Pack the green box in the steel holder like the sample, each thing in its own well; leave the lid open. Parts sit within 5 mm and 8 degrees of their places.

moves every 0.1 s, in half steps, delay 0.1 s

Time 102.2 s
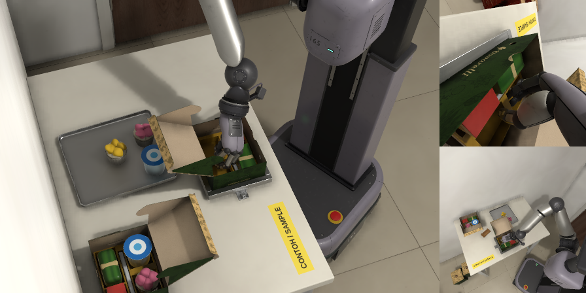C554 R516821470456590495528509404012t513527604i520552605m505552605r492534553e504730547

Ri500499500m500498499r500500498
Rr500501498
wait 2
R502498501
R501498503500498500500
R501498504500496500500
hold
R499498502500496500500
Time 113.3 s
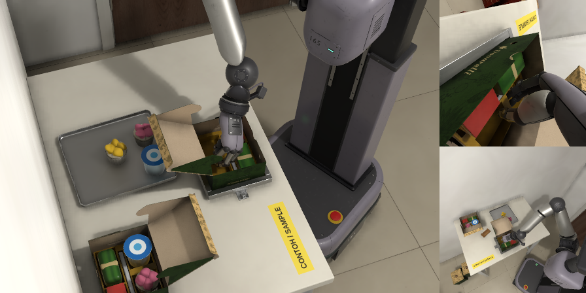C554 R516821472455589497526509404011t512528605i520552605m505552605r492534555e506728546

Rt501511496
Rr500500497
hold
Rt501510497r500500498
Rr500500498
hold
Rr500500498
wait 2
R504498499r500501498
R506498500
hold
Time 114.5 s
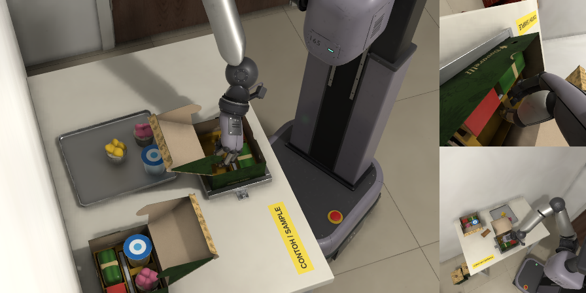C554 R516821472455589497526509404010t512529604i520552605m505552605r492534548e506728546

R506498502
Rr500501499
R506498502
hold
hold
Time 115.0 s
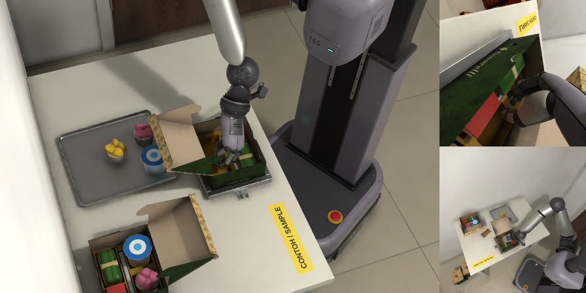C554 R516821472455589497526509404010t512529604i520551605m505552605r492536547e506728546

hold
Rt501507498m500496499
Rt500502500i500499500m500499500
Rt500499500i500501500m500501500
Rt500498500i500502500m500502500
Rt500497500i500504500m500503500
Rt500496500i500505500m500504500
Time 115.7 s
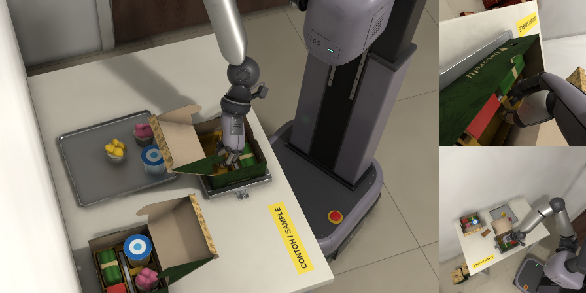C554 R516821472455589497526509404014t511527605i520553605m505554605r492536547e506728546

Rt501495500i500503500r500499502
Rr500499504
Rr500498505
Rr500499505
R502496501r500500505
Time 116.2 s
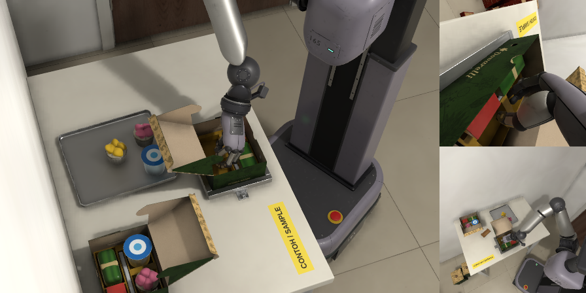C554 R516820472455589497526509404023t512522605i520557605m505557605r492534551e506728546

R502484501e504492508
R502468501r500500502e512482515
R503452499e522470522
R503446499e530464525
R503446499e528466524
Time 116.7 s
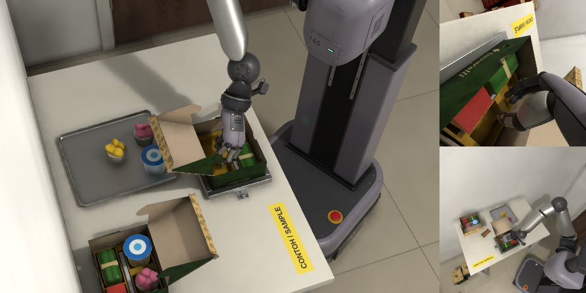C554 R516816472455589497526509404023t512522605i520557605m505557605r492534555e508726548

R502456501
R502470501
hold
hold
hold
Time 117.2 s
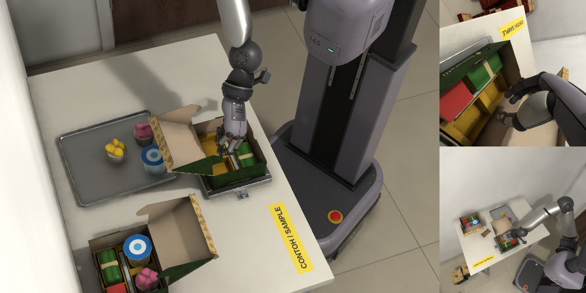C554 R517808472455589497526509404023t512522605i520557605m505557605r492534555e512720552

hold
Rt500499500i500502501
Rt500492501i499510502m500493495
Rt500481501i497521501m499484481
Rt500473500i496527499m500482469
Rt500476498i495522497m501489467
Ri495511497m501496477
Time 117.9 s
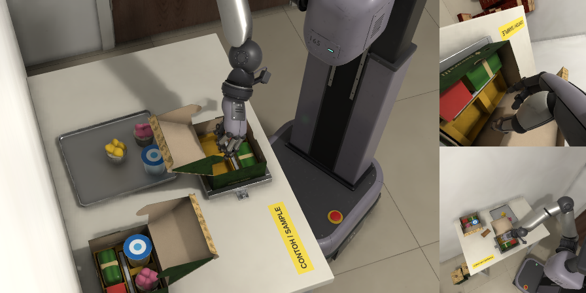C554 R517808472455589497526509404048t512500606i517582606m505539580r492534555e512720552

Rm500499490
Rm500499495
Ri500501500
R501490498499502497500t500509501i500492501
R496472499494504494500i500489501
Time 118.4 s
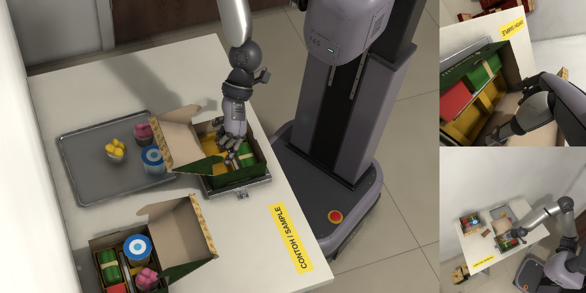C554 R517808472456590497525509404057t512492604i513586605m505537562r492534555e512720552

R492448497485508488500i500492501
R486428497477512481500t500505500i500494500
R481416500472516478500t500501500i500498500
R477412500470520477500t500508501i500491501r500500499
R474414502468522476500t500503500i500499500r500500501
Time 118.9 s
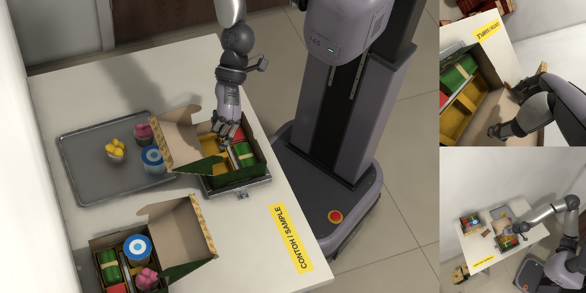C554 R514794471467593486516491402042t512501605i513575606m505536562r492534555e510719565

R470414500468524476500t500509500i500491500m500500499r500500499e479516569
R463416502469526479500t501516499i501484498m500500497r500500498e467532567
R454416505470528481500t500498500i500504500m500500501r500500501e458546562
R442424510474532483500r500500501e453556556
R427434515478536484500m500500502e458556549
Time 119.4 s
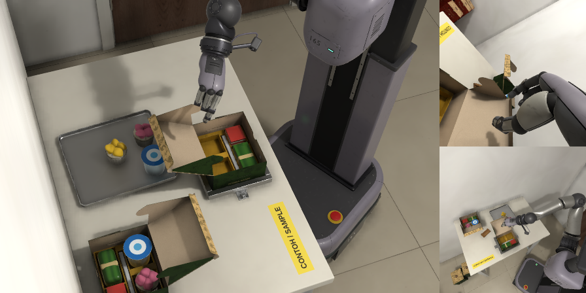C554 R505776472477593470494468405034t513508605i513572606m505536562r492534555e503726579

R415456519482540485500e469548542
R407480525486540485500
R406510527492540480500
R412534529495538477500
R425550527499536472500
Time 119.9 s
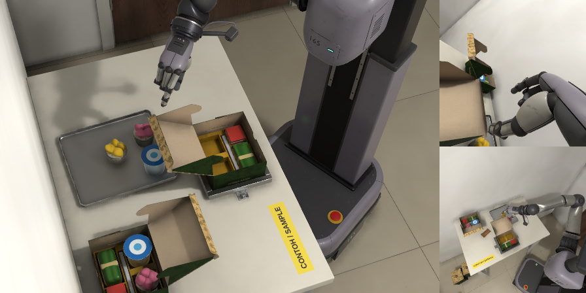C554 R488772476480592467466462414040t512503605i513575606m505536562r492534555e498734585

R436560527500532468500
R447566524502530465500
R456570523502526463500
R463570521505524461500
R469572521503522461500
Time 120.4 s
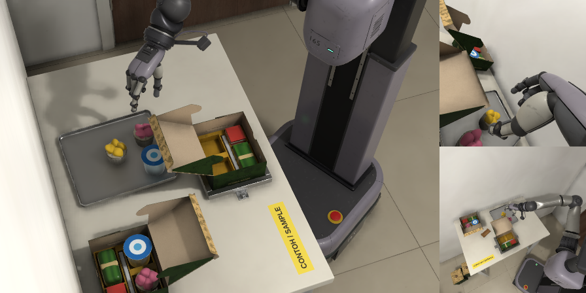C554 R475787482499596471438477425040t512503605i513575606m505536562r492534555e494741587

R476574519503520461500
R483578519503518461500
R490572518502516465500
R495562515501512473500
R499542510502508482500
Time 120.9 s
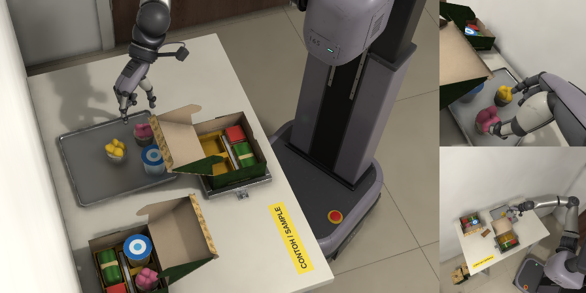C554 R471803486521594471425497434040t512503605i513575606m505536562r492534555e491748588

R501522504
hold
R503502499500500500500
hold
hold
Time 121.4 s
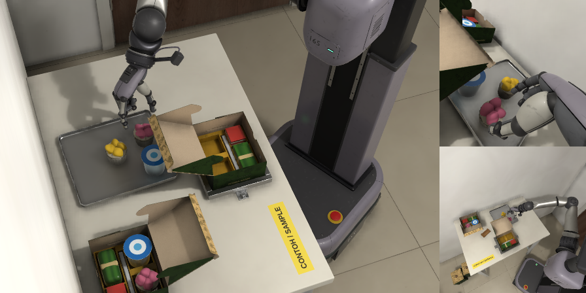C554 R471806487524593472424500435040t512503605i513575606m505536562r492534555e491749587

R505512498
R508526494
R511536491
R511540491
R509540492
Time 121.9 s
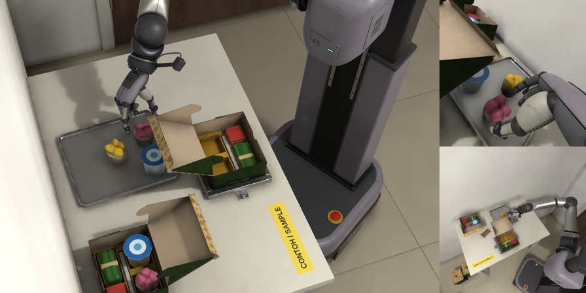C554 R472811486524593472424500435040t512503605i513575606m505536562r492534555e490749585

R509536492
R506524494
hold
hold
hold
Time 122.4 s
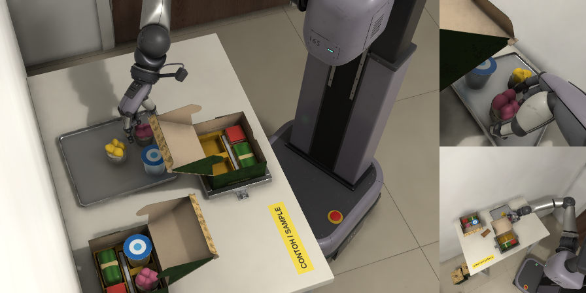C554 R473816485524593472424500435040t512503605i513575606m505536562r492534555e489750583

hold
Rt500507500i500493500
Rt500510500i500490500
Rt500510500i500490500
Rt500503500i500498500m500500499
Ri500497500m500501500
Rt500498500i500498500
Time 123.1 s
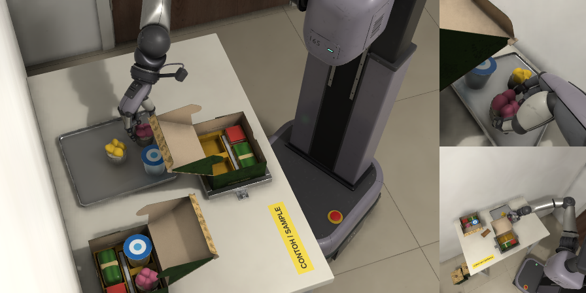C554 R473816485524593472424500435027t512512605i513567606m505537562r492534555e489750583

Rt500503499i500494499
Rt501507499i501491499m500500497r500500497
Rt501508499i501491499
hold
Rm500500497r500500498
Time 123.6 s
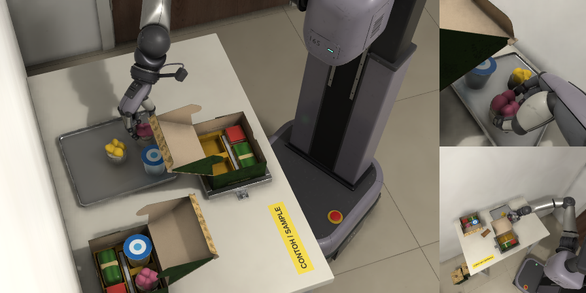C554 R473816485524593472424500435020t513516604i513559605m505537560r492534553e489750583

Rt500503500
Rt500502500i500498500r500501499
Rm500499500
Rt500502500m500499502r500500501
R502492501500502500500t500501500r500500502
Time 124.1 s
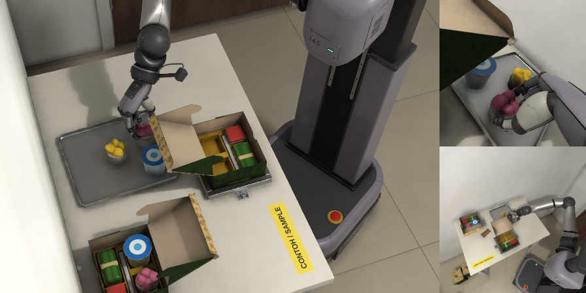C554 R473816485524593472424500435020t513516604i513559605m505537557r492535551e489750583

R506478502500504500500i500498500m500500502
R514464507500510500500
R530454512499520502500m500500502r500500501
R544452519499532502500e510490527
R554452523500540500500
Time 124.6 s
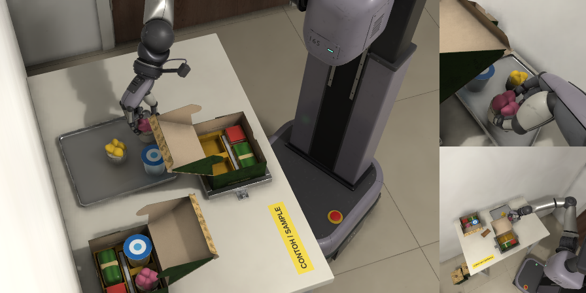C554 R476811486522593470419500441020t513515604i513560606m505536560r492534553e491748586

R555454523500546500500
R554458521500548500500r500500501
R552460520500548500500
R551462518500548500500
R551464518502548501500
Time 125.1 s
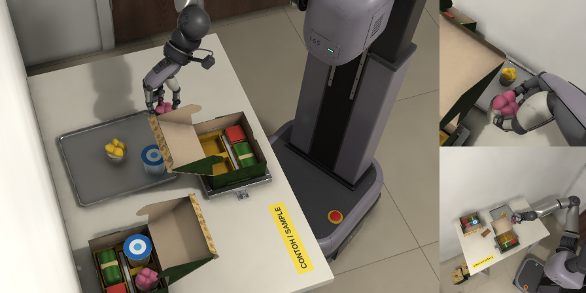C554 R487801491511593464404500472020t513515605i513560606m505536561r492534554e494741586

R550468515502548501500
R550468513500548500500
R549470511500548500500
R549470511500548500500
R547472510500548500500
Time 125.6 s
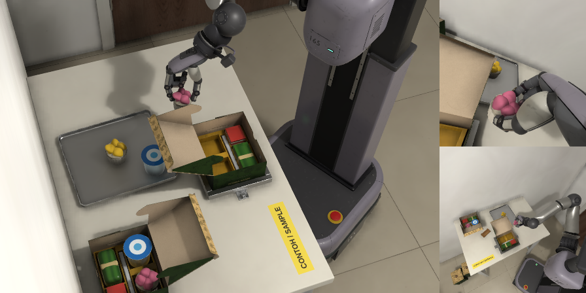C554 R496795494499593462400500503020t513515605i513560606m505536561r492534554e498732578

R548472508500546500500
R548474508502546501500
R549476506502548501500
R549476504500548500500
R550478502500548500500
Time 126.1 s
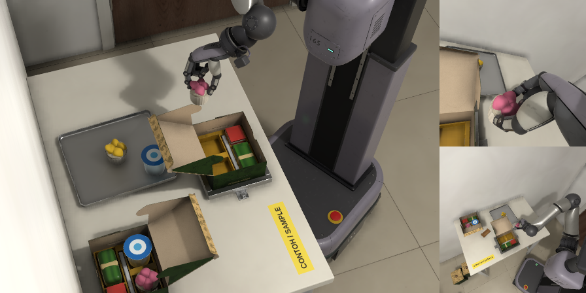C554 R506789496484593466409500541020t513515605i513560606m505536561r492534554e508721564

R550478502500546500500
R551480500500546500500
R551482499500548500500
R553484495500548500500
R553488493503548499500
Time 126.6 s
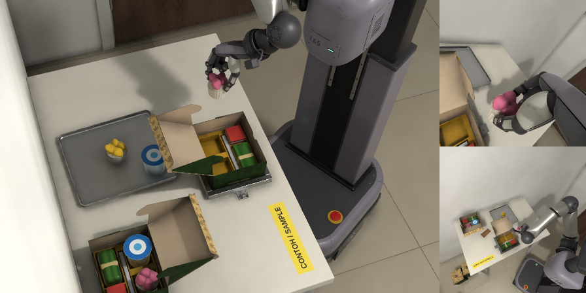C554 R516785497473593473429500570020t513515605i513560606m505536561r492534554e517717553

R553496487501548498500
R548508478500548500500
R538520471500546500500
R521530465500546500500
R506538464500546500500
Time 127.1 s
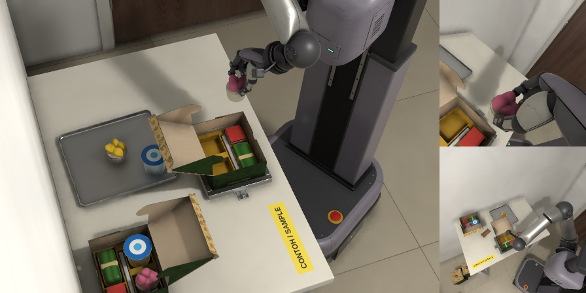C554 R525786493466593484458500591020t513515605i513560606m505536561r492534554e525718539

R493542464500548500500
R483546464500548500500
R474548464500548500500
R469548466500546500500
R465550467500544500500
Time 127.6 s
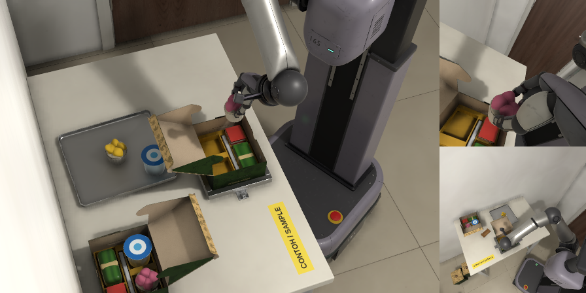C554 R523796486463593497492500600020t513515605i513560606m505536561r492534554e525727527

R464546469500540500500
R469540474499532502500
R477528481499524502500
R486516491
hold
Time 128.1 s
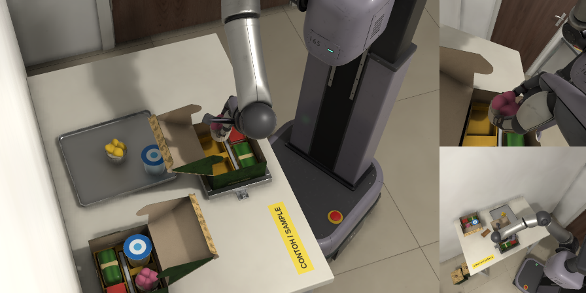C554 R516804480463593507517500598020t513515605i513560606m505536561r492534555e523736520

hold
hold
R494510498499500497500
R487524495499500496500
R481534494500500494500
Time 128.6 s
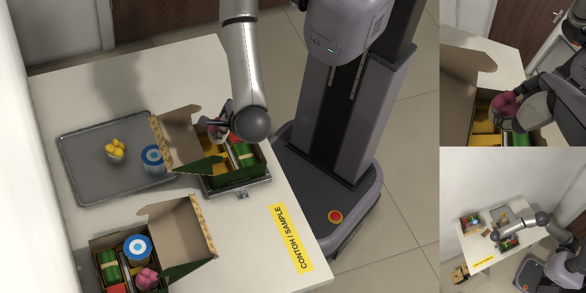C554 R515806480464593507519500598020t513515605i513560606m505536561r492534555e522738519

R483538494
R491534497
R496528499
R500524500
R500520500500500500500
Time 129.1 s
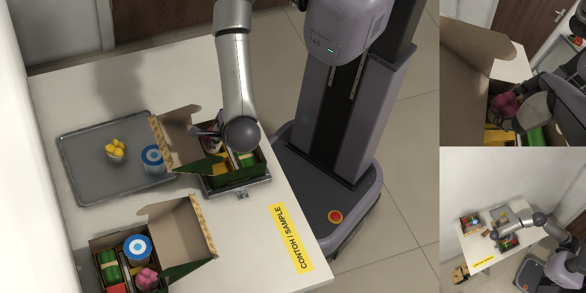C554 R512813479466594507518499598020t513515605i513560606m505536561r492534555e521742518

R500514500
hold
hold
hold
hold
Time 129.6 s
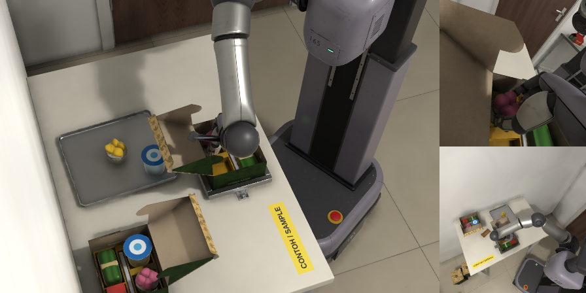C554 R512816479466594507519499598020t513515605i513560606m505536561r492534555e520743517

hold
hold
hold
hold
Rt499500500i500501500
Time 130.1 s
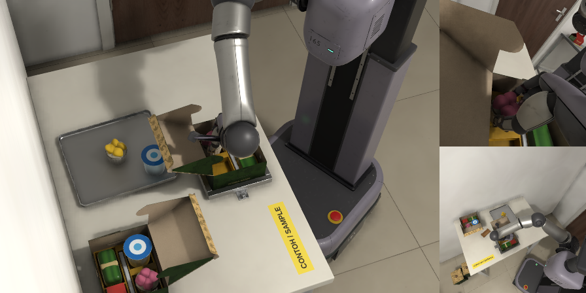C554 R512816479466594507518499598020t513515605i513560606m505536561r492534555e520743517

Rt500496500i500506500m500500501r500499501
Rt500494500i500510500
Rt500495500
Rt500496500i500505499
Rt500498500
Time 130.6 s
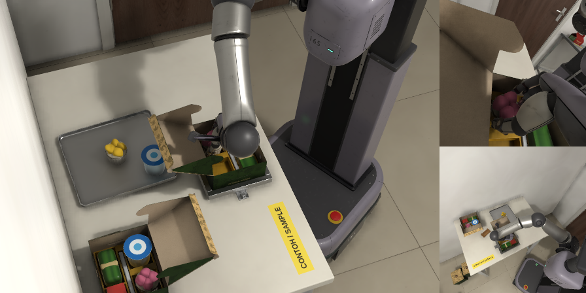C554 R512816479466594507518499598031t512509605i513569606m505536562r492533555e520743517

Ri500501500
R502496501
R504482501
R506462502
R515438505
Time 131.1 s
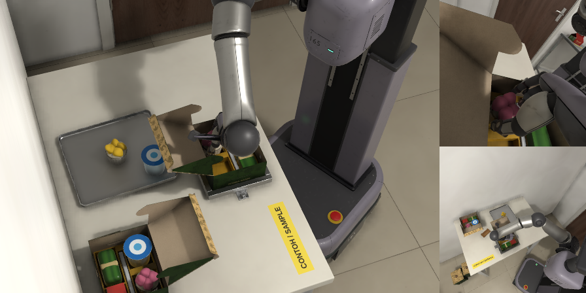C554 R512813479466594507518499598033t512508605i513571606m505536562r492533555e521742518

R526420511
R534420512
R532434513
R523458508
hold
